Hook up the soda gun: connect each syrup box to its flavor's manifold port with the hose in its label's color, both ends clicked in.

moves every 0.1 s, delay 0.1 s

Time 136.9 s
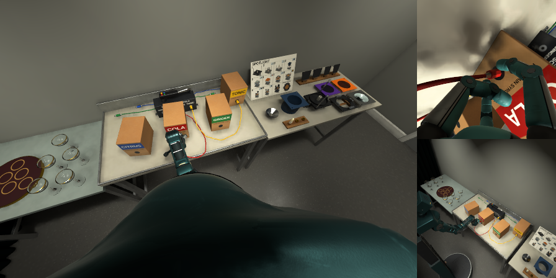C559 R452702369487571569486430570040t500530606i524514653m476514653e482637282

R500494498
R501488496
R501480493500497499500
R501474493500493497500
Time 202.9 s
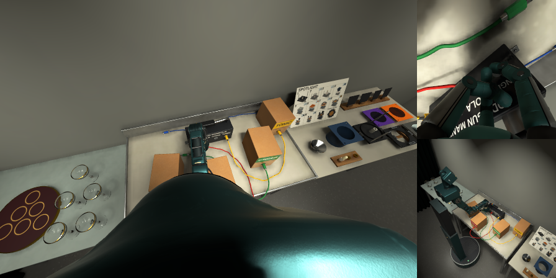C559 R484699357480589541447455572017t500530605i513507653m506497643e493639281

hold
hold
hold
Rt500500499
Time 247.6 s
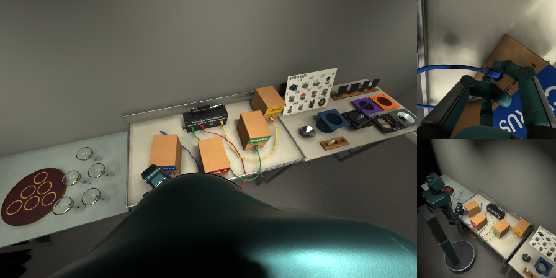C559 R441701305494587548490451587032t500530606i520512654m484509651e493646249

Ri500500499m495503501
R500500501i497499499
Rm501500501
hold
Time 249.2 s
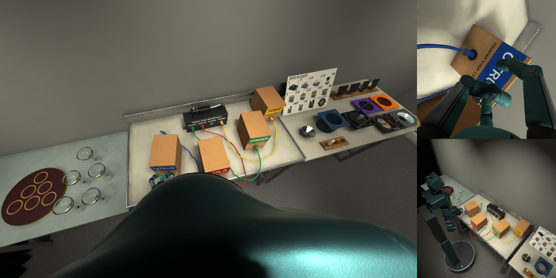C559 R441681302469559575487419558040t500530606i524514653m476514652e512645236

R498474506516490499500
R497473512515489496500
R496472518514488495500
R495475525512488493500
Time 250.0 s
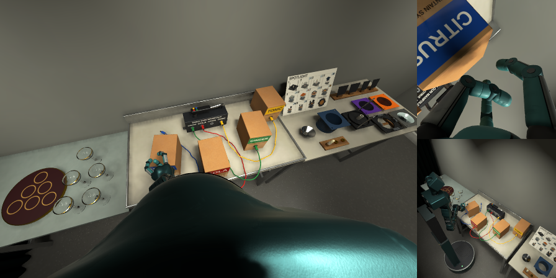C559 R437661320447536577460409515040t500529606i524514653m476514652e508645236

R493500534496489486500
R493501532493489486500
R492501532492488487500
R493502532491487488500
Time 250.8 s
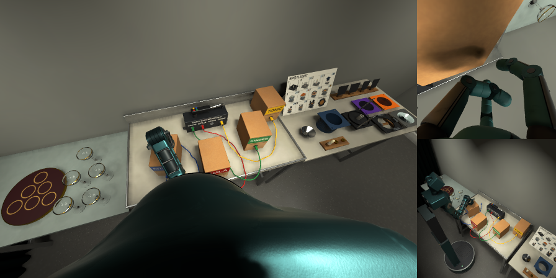C559 R430663348441568544427432509040t500529606i524514653m476514652e481640273

R498501510496495498500
R499500505
R500500501500500499500
hold
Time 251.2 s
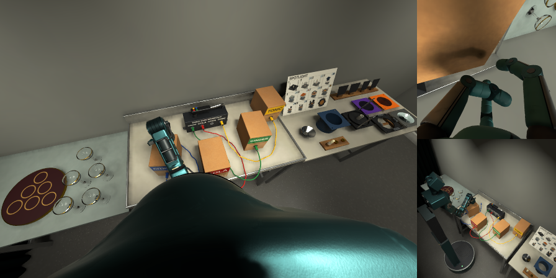C559 R430664351441571538425434508040t500530606i524514653m476514652e479638277

hold
B501500500
B508500500
B521500500
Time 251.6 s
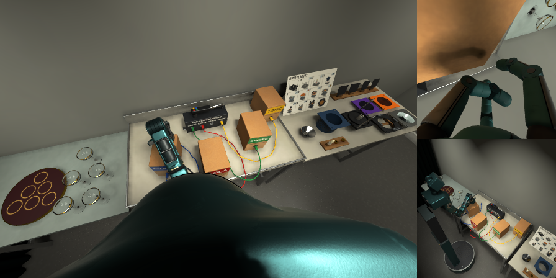C559 R430663351441571539425434508040t500529606i524514653m476514652e480638277

B536500500
B548500500
B555500501
B557500501
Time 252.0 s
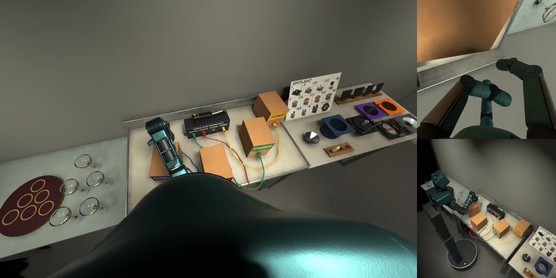C559 R430663351441571539425434508040t500530606i524514653m476514652e480638275

B556500501
B550500500
B540500500
B526500500
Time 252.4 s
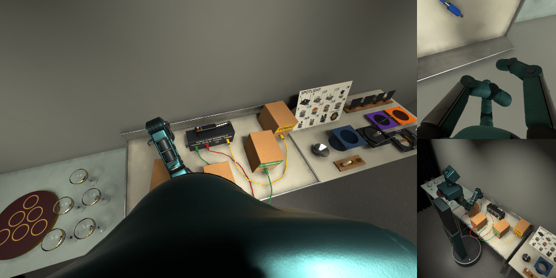C559 R430664350441571539425434508040t500530606i524514653m476514652e480638274

B511500500
hold
hold
hold
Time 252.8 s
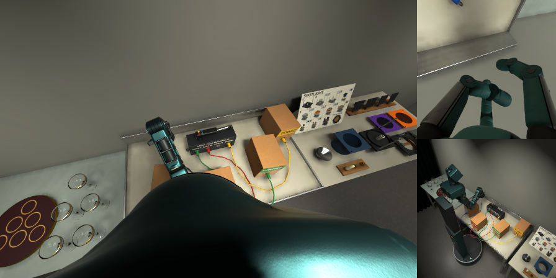C559 R430664351441571539425434508040t500529606i524514653m476514652e480638277

hold
hold
hold
hold
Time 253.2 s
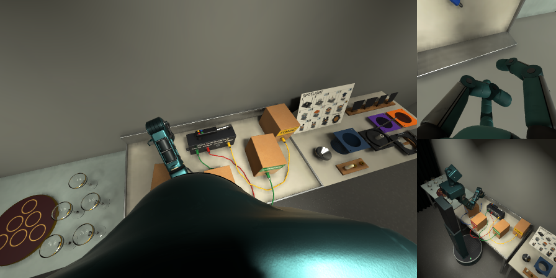C559 R430664351441571539425434508040t500530606i524514653m476514652e480638277

hold
hold
R500504500498500499500
R500511502496500498500
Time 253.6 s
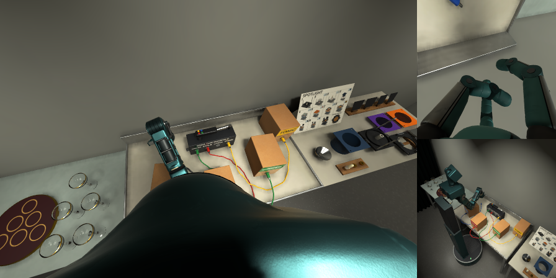C559 R430664351442571539425434508040t500529606i524514653m476514652e479638278

R500519503494500497500
R501526502492500495500
R501533501489500494500
R501539501487500493500
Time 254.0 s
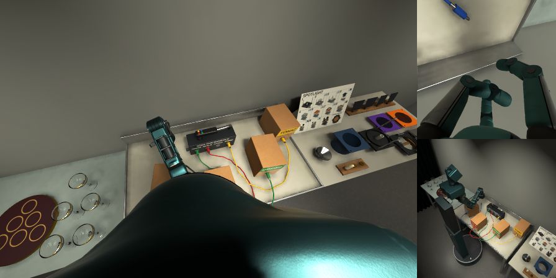C559 R430676351447580529421441517040t500530606i524514653m476514652e477636281

R501541500486500492500
R500541498487500492500
R500538497492500495500
R501532495
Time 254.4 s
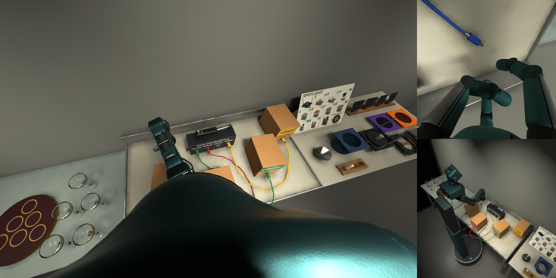C559 R430691350455588514416452525040t500529606i524514653m476514652e474631288

R501522495
R501514496
R500507498
hold
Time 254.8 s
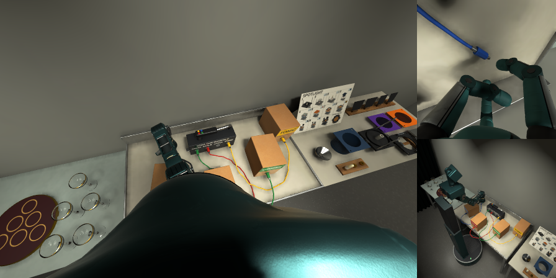C559 R431701349455588514416453526040t500530606i524514653m476514652e473631289

hold
hold
R502505498
R504511495501499501500
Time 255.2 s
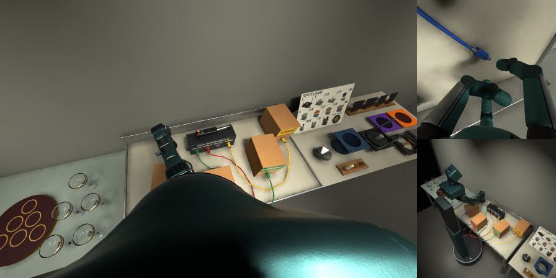C559 R431701349455588514416453526040t500530606i524514653m476514652e473631288

R504518494501498501500
R503523494500498501500
R502521497500499501500
R501515499
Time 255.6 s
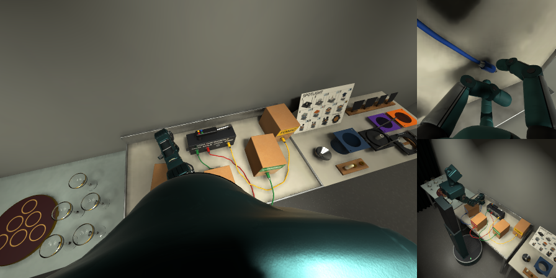C559 R432709346454588513416452524040t500529606i524514653m476514652e474632287

R500507500
hold
hold
Ri492495500m509495500
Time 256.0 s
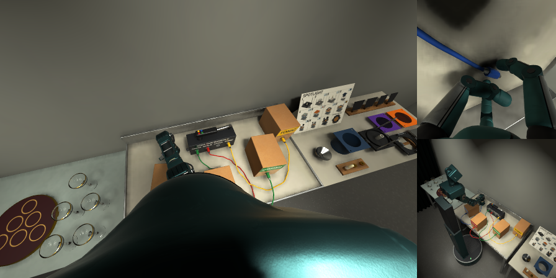C559 R432712346453587513416451523040t500530606i524514653m476514652e474631288

Ri486492497m513492498
Ri485492496m514492497
Ri484491495m515491495
Ri485491494m515491494
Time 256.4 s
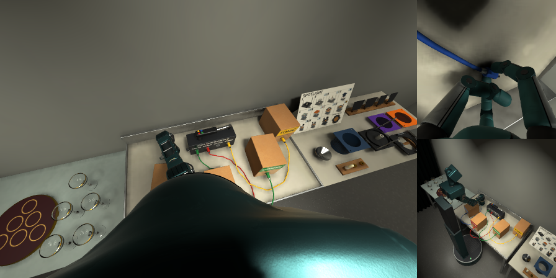C559 R432712346453587513416451523025t500529606i515508652m486508652e474632288

Ri484491493
hold
hold
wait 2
R501497502500500500500
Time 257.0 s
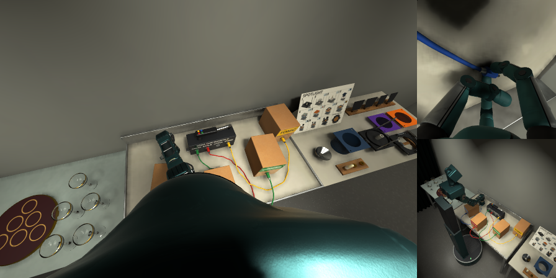C559 R432711346453587513416451523025t500530606i514508653m486508653e474632288

R502489504501500502500
R503477507503500505500
R506467507504501508500
R509461506505501512500
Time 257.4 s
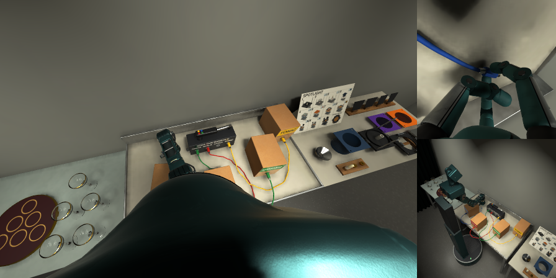C559 R433706348450585515418448523025t500530606i513508653m486508653e477633285

R512460505507501515500
R511465503507501515500
R509472502506500513500
R506481502504500509500
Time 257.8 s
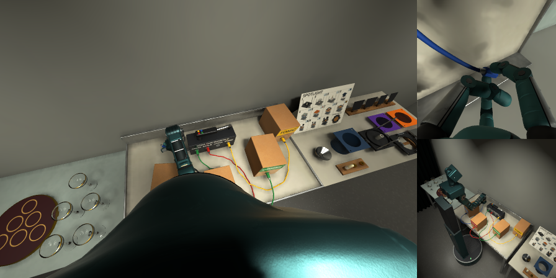C559 R437690350435572524430431518024t500529606i513508653m486508653e485639278

R504489502503500506500
R502495501
hold
hold
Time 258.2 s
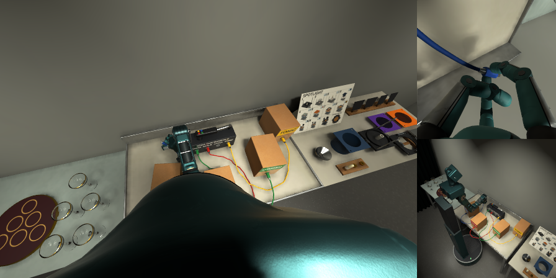C559 R439684351428564527437424515025t500530606i513508653m486508653e488640275

hold
R502495500501500502500
R504488501501501505500
R508480501502501509500
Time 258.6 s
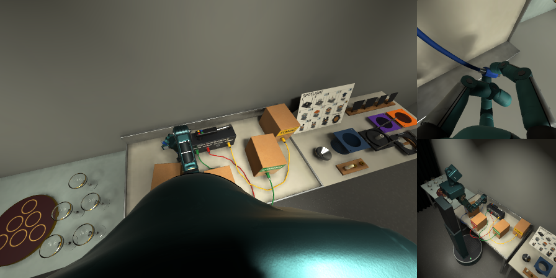C559 R439682351427563527439422514024t500529606i513508653m486508653e489641275

R511473501503502512500
R515467499504504514500
R519464499505506515500
R521466498506509515500
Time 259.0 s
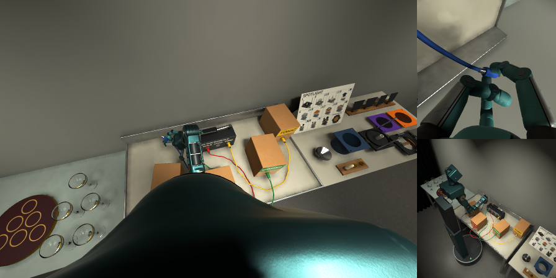C559 R444669351418547534455412512025t500530606i513508653m486508653e493642271

R522469497506511514500
R522476495506513511500
R522482494506516508500
R520488493505517505500
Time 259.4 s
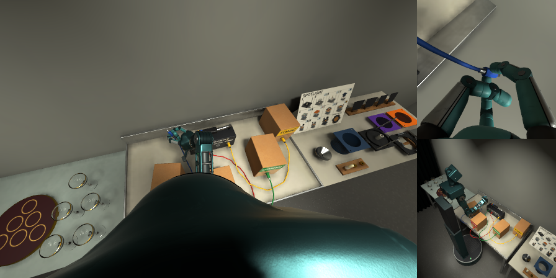C559 R454656350420528552473404510024t500530606i513508653m486508653e497645261

R519491492504518504500
R517493492504518503500
R517495492504518502500
R516496493503518501500
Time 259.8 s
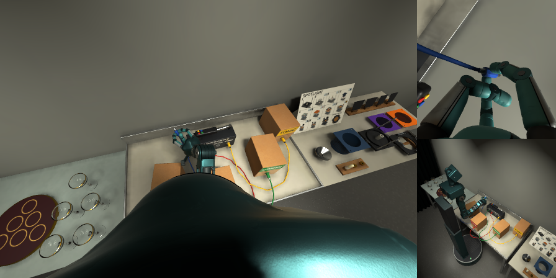C559 R463652347436520574481402510024t500529606i513508653m486508653e497646247

R516496493503519501500
R517497493503519500500
R517498494502519500500
R517498495502519500500
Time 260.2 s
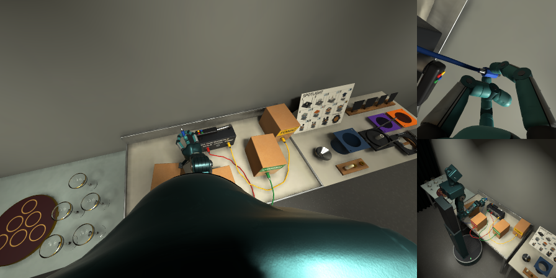C559 R471650345459517590485402511024t500530606i513508653m486508653e498646234

R517499495502519500500
R518500496501518500500
R520501497500518500500
R522501499500519499500
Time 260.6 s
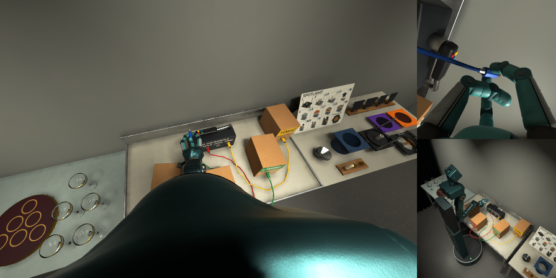C559 R480650343485515598488402513024t500529606i513508653m486508653e501645228

R524503501500519499500
R527505503498519500500
R531507505497519500500
R534510507496519501500
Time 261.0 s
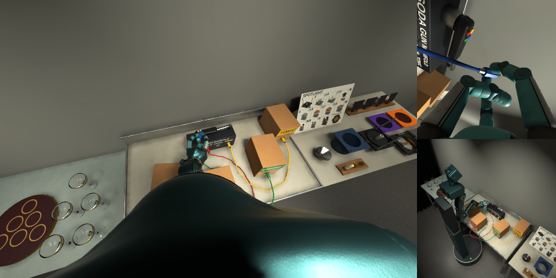C559 R492652343513516598492402517024t500530606i513508653m486508653e502645230

R537514508494518502500
R539517510492517503500
R540521510490515504500
R537525509488512505500
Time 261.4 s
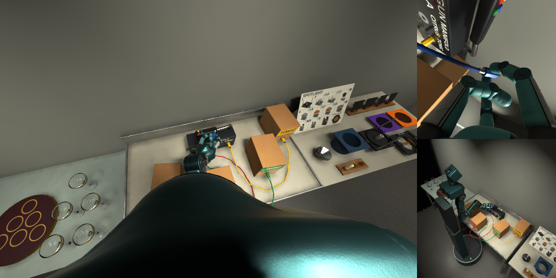C559 R509659347537526589501404528024t500529606i513508653m486508653e499646237

R532528508486508507500
R522528504485501508500
R512526500485494508500
R506523497486490507500
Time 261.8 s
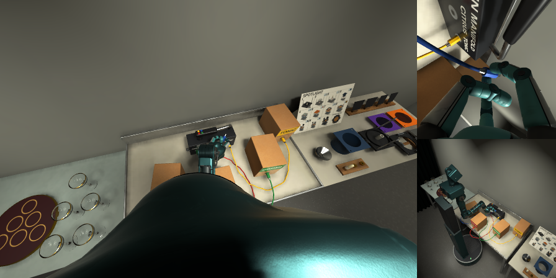C559 R521671349539548579513413547024t500530606i513508653m486508653e497646247

R503520497487488507500
R502518497488487506500
R501517497488486504500
R500516498488486503500
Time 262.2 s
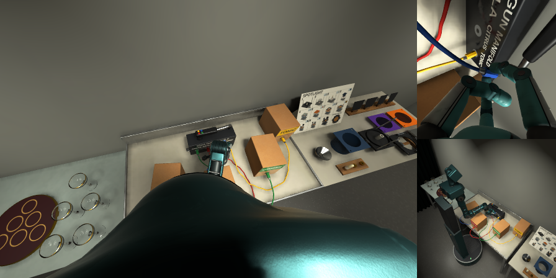C559 R522681348520565573510424565024t500530606i513508653m486508653e499646254

R500515498488486503500
R500513497490488503500
R500511498492490502500
R500508499494492501500
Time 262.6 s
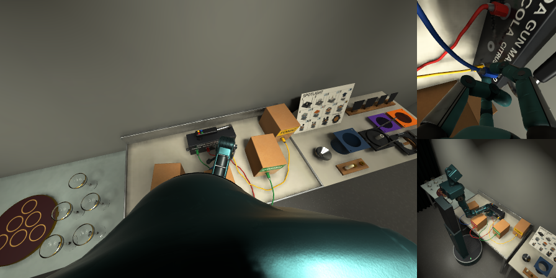C559 R521687346503577564499436577024t500529606i513508653m486508653e501645260

R500505499495495500500
hold
R499500500499499500500
hold
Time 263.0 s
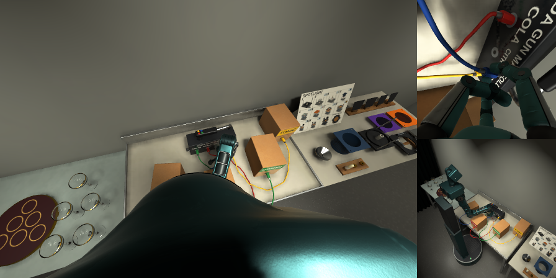C559 R521689346498580560494440580024t500530606i513508653m486508653e503644263

R500500500
hold
R500502500499498500500
R500505499497496500500
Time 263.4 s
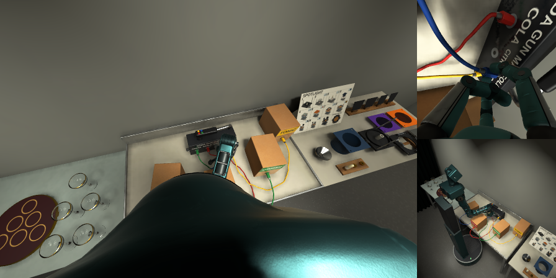C559 R521689346498581559494441580024t500529606i513508653m486508653e503644264

R500509499495493500500
R499512499493490499500
R499515499492487499500
R498516499491486499500
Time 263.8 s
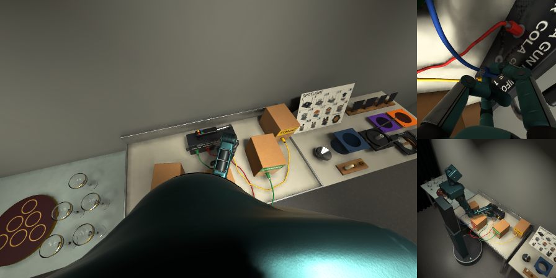C559 R520695345490586550481449584024t500530606i513508653m486508653e504643268

R498515502492489498500
R497514504495492498500
R496508507
R497502509499499500500
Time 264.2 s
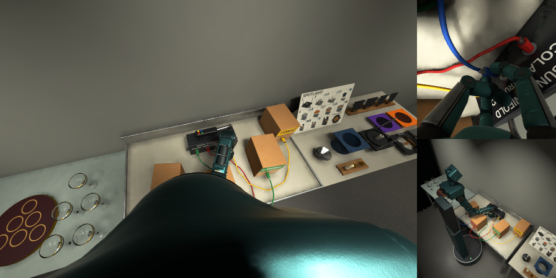C559 R519701346486590541469456585024t500529606i513508653m486508653e505642273

R497500510
R498500510
R498500509
R498499508
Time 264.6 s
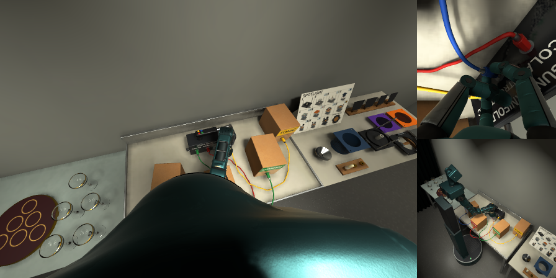C559 R518701350486590540469457585024t500530606i513508653m486508653e505640277

R498499507
hold
R499500506
hold
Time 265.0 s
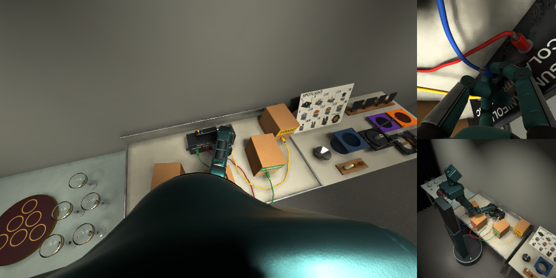C559 R518701351486590540469457585024t500530606i513508653m486508653e505639280

hold
hold
R498498512
R497498519
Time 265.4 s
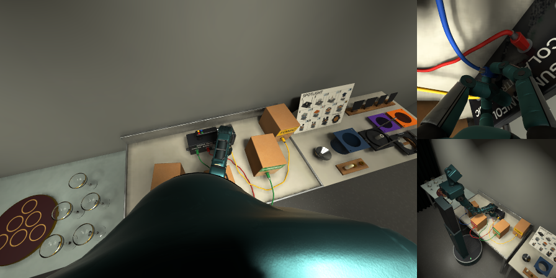C559 R518701352486590540469457585024t500529606i513508653m486508653e505639279

R497498518
hold
R499500505
R500500499
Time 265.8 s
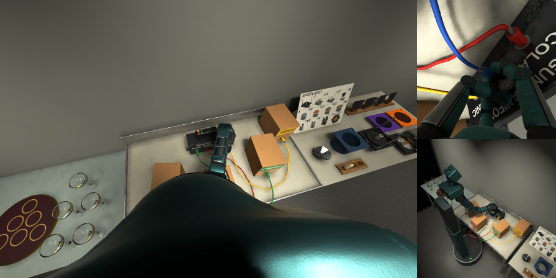C559 R517701354486591540469458585024t500530606i514508653m487507652e505638282

R501501495
R501500493
R501500493
hold
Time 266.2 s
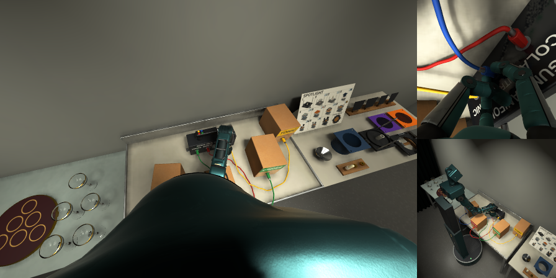C559 R518701352486590541469456585024t500529606i514508653m487508653e505639278

hold
Ri511507500m489506499
Ri510506498m490506498
hold
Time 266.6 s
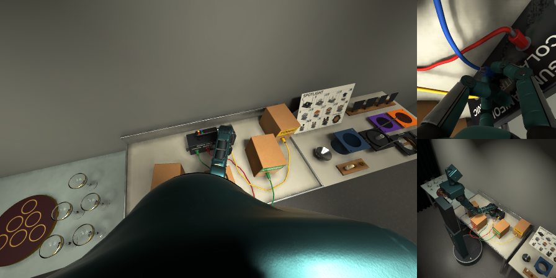C559 R518701351486590541469457585029t500530606i517510653m484509652e505639278

Ri507504500m491505500
Ri502501501m497502501
Ri500500501
Rm501499501
